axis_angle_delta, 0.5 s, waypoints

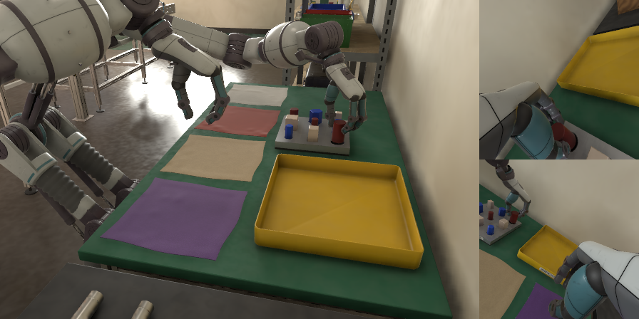R 578 -299 1012, 0 1 -100, 100 0 0, 33, tips 21 32 153, 30 84 154, 6 85 155. L 893 10 885, -5 0 -100, -82 57 4, 28, tips 21 -30 153, 29 -80 154, 6 -77 154. Base. Camera 840 -1034 1303, -20 86 -47, 97 23 0

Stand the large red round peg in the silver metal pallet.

right position: 0.0 0.0 0.0; gripper: 3.2; thumb: 0.0 0.0 0.0; index: 0.0 0.1 0.0; middle: 0.0 0.0 0.0
left position: 0.0 0.0 -0.9; gripper: 1.4; thumb: 0.1 -1.1 -0.2; index: 0.0 0.7 -0.2; middle: 0.0 0.4 -0.2
base: 0.0 0.0 0.0
